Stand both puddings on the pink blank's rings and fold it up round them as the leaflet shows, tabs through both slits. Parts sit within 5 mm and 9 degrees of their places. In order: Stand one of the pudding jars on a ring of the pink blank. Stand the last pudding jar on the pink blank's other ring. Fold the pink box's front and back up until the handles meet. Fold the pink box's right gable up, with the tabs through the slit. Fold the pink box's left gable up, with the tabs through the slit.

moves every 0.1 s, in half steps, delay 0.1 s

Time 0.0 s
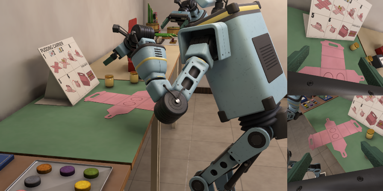C518 R539553725448551431419498559110e614585778 L469573615444552565555465576110e524603535

hold
B500501504
B499505513
B498510525
B497514538
B497518549
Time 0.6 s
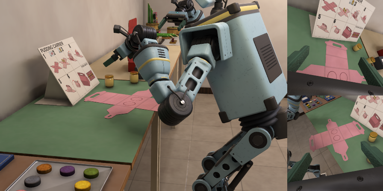C518 R531553717453551428416498554110e603585775 L469573602440552561549465579110e530602526

B496522559
B495525567
B494526572
B494527575
B494528576
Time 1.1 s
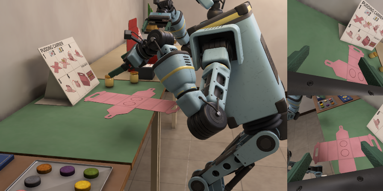C518 R510553681473551418405498531110e565585756 L479574555427552544528464589110e557603497

B494528575
B494526572
B495524566
B495521559
B496518549
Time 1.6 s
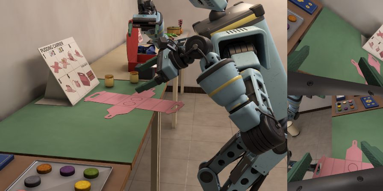C518 R499553644493551414400498507110e537585732 L499573514418552525506464593110e585603478

B498514538
B499509526
B499505513
hold
hold
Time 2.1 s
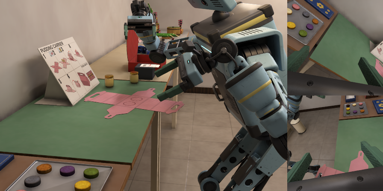C518 R497553627502551414400498496110e523585716 L510573497416552516496464593110e604603469

hold
hold
hold
hold
hold
R500500500500500500474 L497500499500500500460
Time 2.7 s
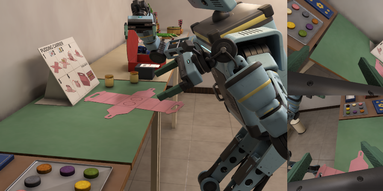C518 R497553627502551414400498497110e523585716 L510573498416552516496465593110e604603469

R498502501500502500500 L484504501499498506460
R496504505502506499500 L463510502498496511460
R493508512502512496500 L430518502497492521460
R491512515504518495500 L402524506494490532460
R487518520506524494500 L389530519498494542465e467550530
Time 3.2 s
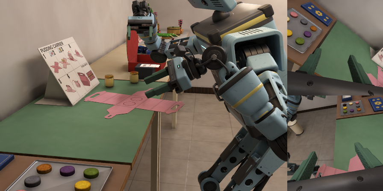C518 R496555629496553415400500505084e525585719 L496577498409539510496467594046e601605470

R481522526506528491500 L392532536502502548500e461578554
R478526533508532490500 L419534559509518547500e479574556
R479528537510534489500 L453532580512532542500e504542536
R480526536508532490500 L492524584512540533500e524492497
R480526536508530490500 L518518584511544524500e530436450
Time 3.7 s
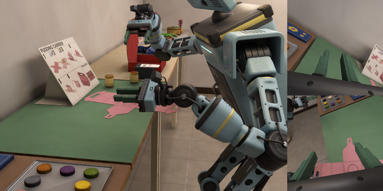C518 R490562638477560423406508534084e533583727 L478586515405502531528464589025e598616479

R481524533506526491500 L530514573508542516500e518384420
R484520527505522492500 L530512559505534508500
R486516523504518495500 L528508548503528505500e474342426
R487516525506518494500 L531508549502528503500e465362449
R487516527505518492500 L538506552500532504500e467406474
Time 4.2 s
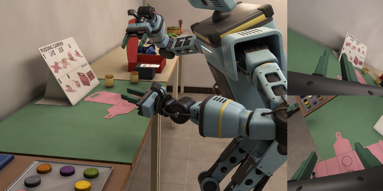C518 R486567645467564431415511551084e537582731 L485589530418492556555464575025e598589463

R484522534505522492500 L552508567498540504500
R478528540506526491500 L565512580495546503500
R475528547508530490500 L576514589492550503500
R474530552507532488500 L582518595488552503500
R473534555507534488500 L583518597483554504500
